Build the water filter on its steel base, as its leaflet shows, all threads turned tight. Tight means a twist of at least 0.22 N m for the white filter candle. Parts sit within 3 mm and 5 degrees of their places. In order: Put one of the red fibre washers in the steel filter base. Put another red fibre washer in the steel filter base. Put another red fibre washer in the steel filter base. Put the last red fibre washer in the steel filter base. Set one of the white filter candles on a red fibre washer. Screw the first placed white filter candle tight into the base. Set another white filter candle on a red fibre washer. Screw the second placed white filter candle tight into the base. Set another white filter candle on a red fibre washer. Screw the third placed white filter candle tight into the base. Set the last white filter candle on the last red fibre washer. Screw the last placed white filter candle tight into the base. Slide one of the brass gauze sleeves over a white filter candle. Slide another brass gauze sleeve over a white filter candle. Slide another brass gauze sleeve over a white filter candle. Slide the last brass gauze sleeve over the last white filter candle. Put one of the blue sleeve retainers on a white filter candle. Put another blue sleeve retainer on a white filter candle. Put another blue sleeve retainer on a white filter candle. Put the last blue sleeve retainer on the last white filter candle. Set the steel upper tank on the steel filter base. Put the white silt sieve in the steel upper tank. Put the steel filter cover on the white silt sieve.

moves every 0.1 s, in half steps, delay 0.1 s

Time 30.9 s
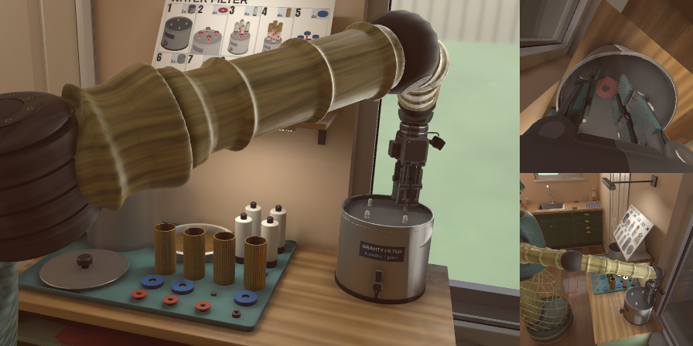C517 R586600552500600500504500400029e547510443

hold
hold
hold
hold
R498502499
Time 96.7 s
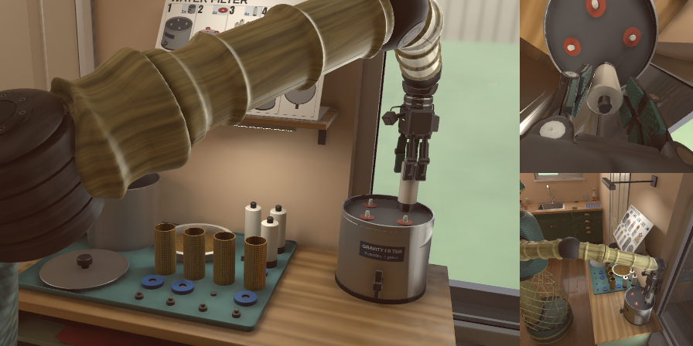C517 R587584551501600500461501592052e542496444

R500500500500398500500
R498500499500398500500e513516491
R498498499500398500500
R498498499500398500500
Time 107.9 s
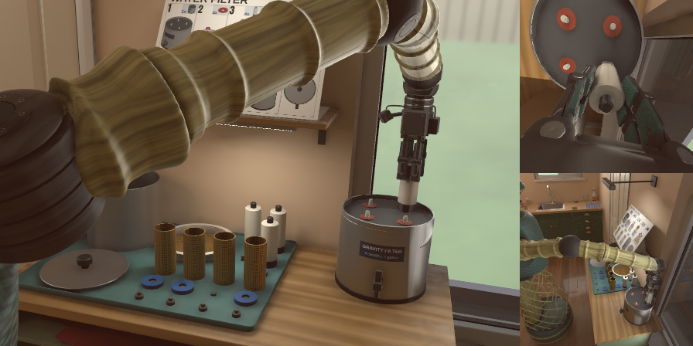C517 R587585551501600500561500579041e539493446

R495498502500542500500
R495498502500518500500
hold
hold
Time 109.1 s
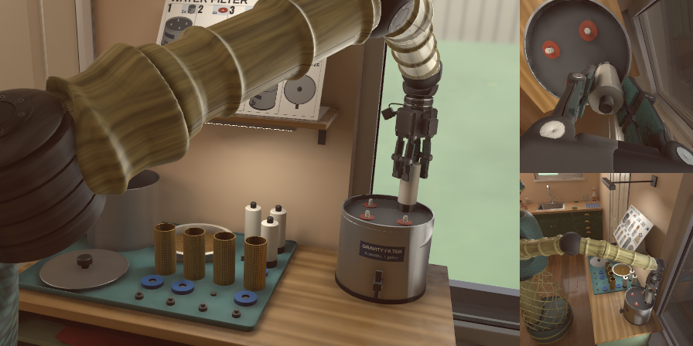C517 R587585551501600500585499553042e537492448

hold
hold
R496498500500510500490
R496498500502520501500
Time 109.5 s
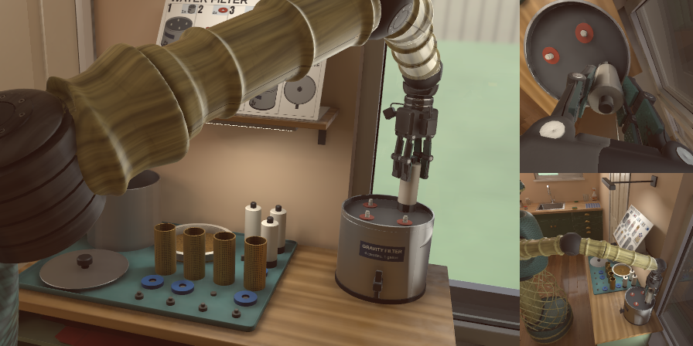C517 R587585551501600499588500548042e536492448

R495498502502516501500
hold
hold
hold
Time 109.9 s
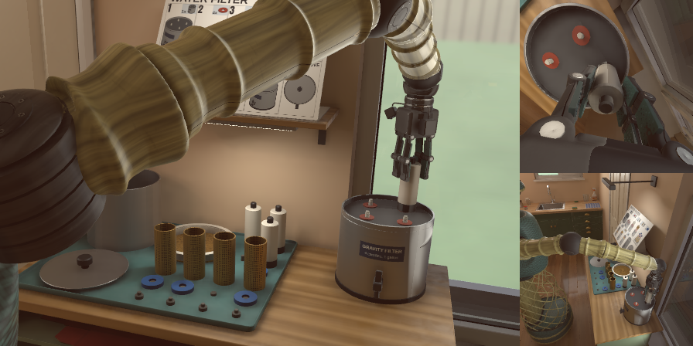C517 R587585551501600500591499541041e536492448

hold
R497498501500500500500
hold
hold
hold
R498498499
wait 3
R497498501500500500512
hold
hold
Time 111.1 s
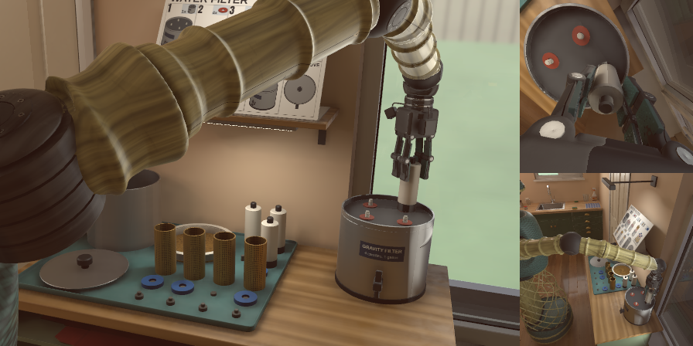C517 R587584551501600500591499541053e536492448

hold
R498496499
R497482501
R494462499502500501500
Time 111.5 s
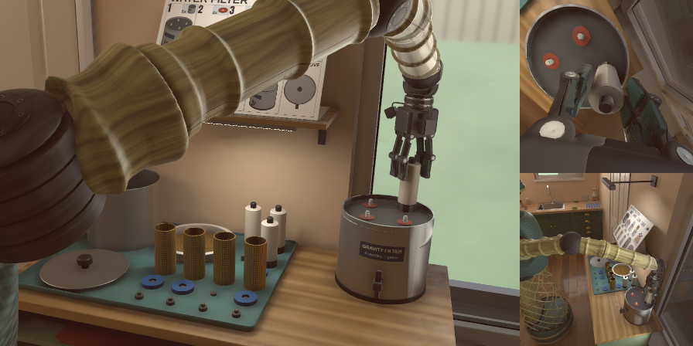C517 R587582552500600500591500541053e536491448

R486438496505498502500
R475428491513494506500
R457434483524492511500
R439454475532490517500e547442392
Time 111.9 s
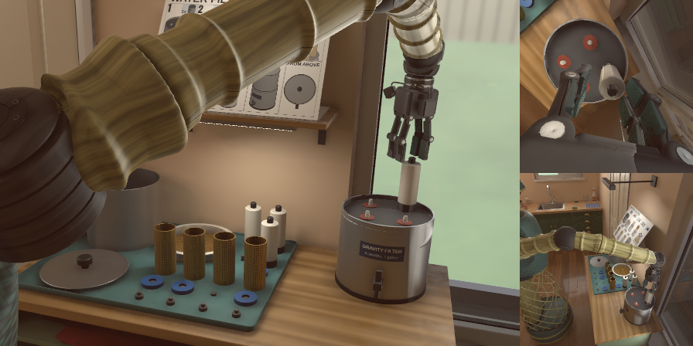C517 R582570550496599510590499544053e538479437

R421490471540486523500e568474375
R409522474547484528503e581512370
R409546478549484533500e589556376
R412556480549484533500e591592387
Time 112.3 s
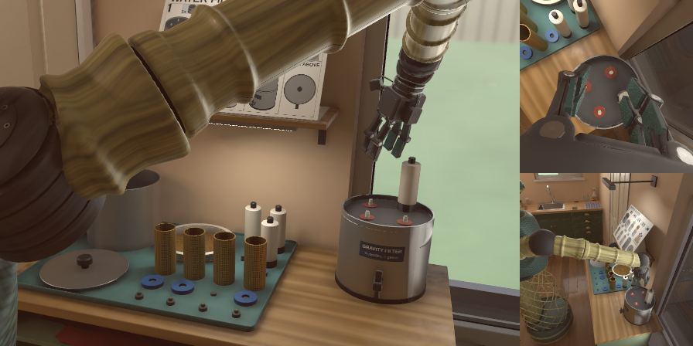C517 R563573544476589540584499554056e554480411

R415564479546484534500
R416564482541484532504
R420568483532486526500
R420570488526490520500
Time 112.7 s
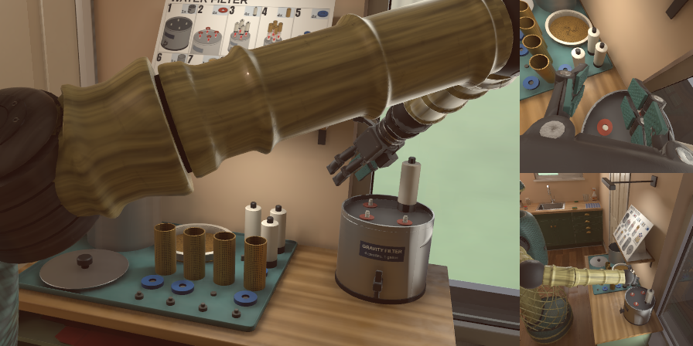C517 R542589540452565559577500564060e568503395

R420572497516492514500
R421574504507494508500e507562519
R422576517498494499500e494534548
R424578527493494492503e480506574
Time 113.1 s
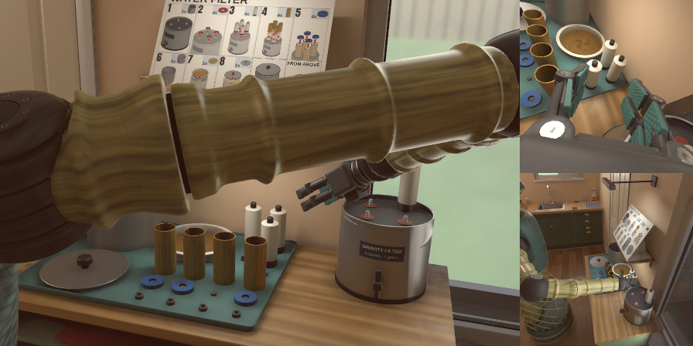C517 R526605542447561558574500567060e569515399

R428574538489496491500e470498590
R439566538491498491500
R457548531496498494500
R476530520
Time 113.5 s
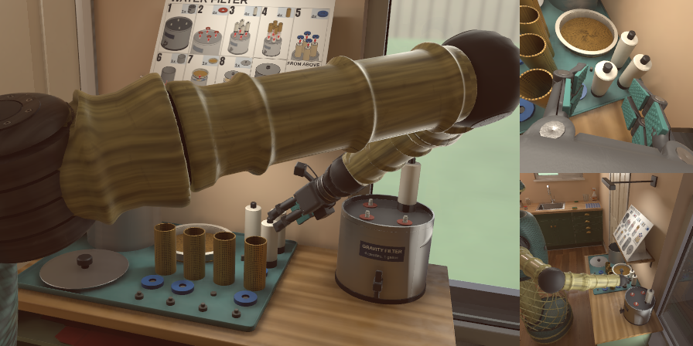C517 R515617549449567554572499569063e563516416

R490514508498500499500
hold
hold
R498498499
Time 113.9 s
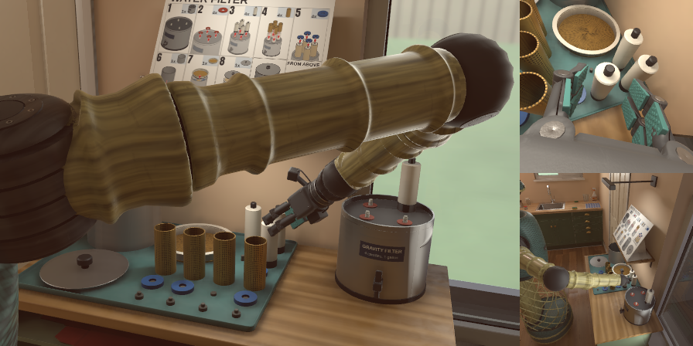C517 R513619550449567553572500569063e562517419

R497500501
R490510507
R480522515
R471532524
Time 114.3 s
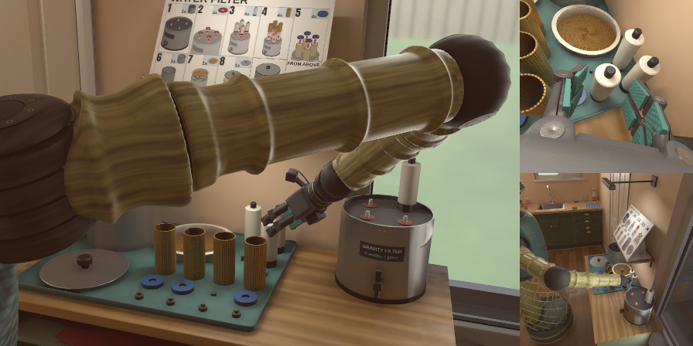C517 R511622553449567553572500569063e561518422

R469538530
R473532525
R481524518502500501490
R489510510
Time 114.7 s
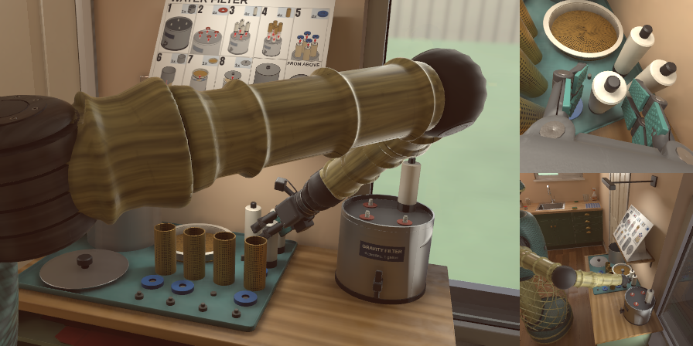C517 R506629558449567553572500569054e558523429

hold
R499498502
R498500499501500498477
hold
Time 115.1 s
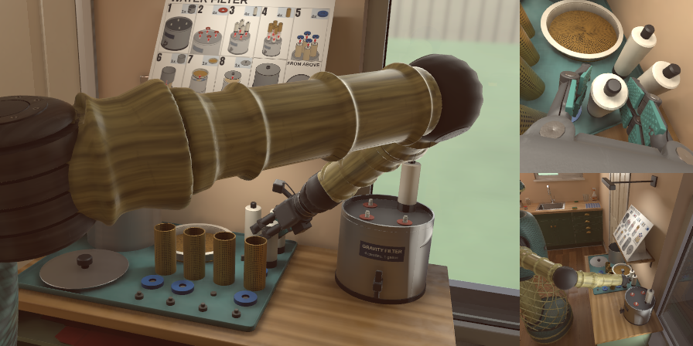C517 R506629558449567554572499569042e558524429

hold
hold
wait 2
R498484499
R500466500
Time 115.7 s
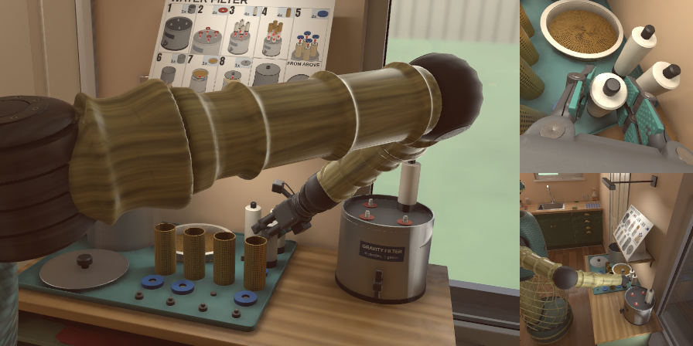C517 R505628558449567554572499569042e558523429

R503446493
R508432482498498499500e510454469
R524426461500492500500e521462448
R540426441499488502500e528464429
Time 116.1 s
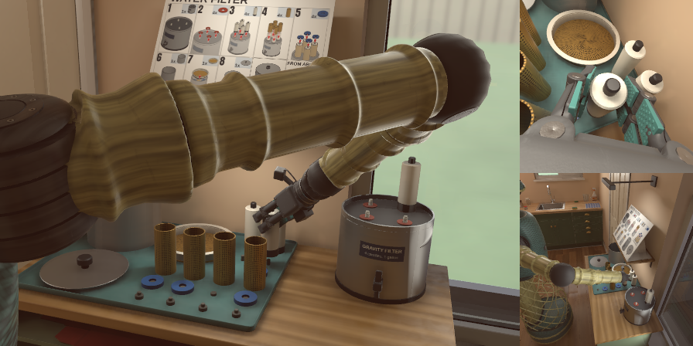C517 R507616555449567553571499570042e560514422

R548430432499484502500e529472421
R550432433500482500500e527478422
R550428439500486500500e523476420
R550424443e518474427
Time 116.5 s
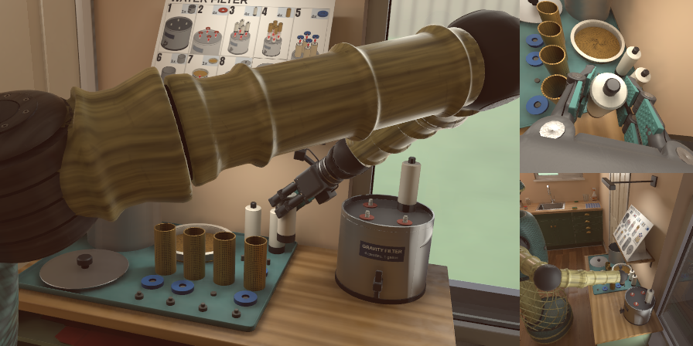C517 R519599539443567547563499578042e566508404

R554420450e513470427
R557418456499504502500e511472428
R566424466499514502500e507472431
R576430477498520499500e504474438
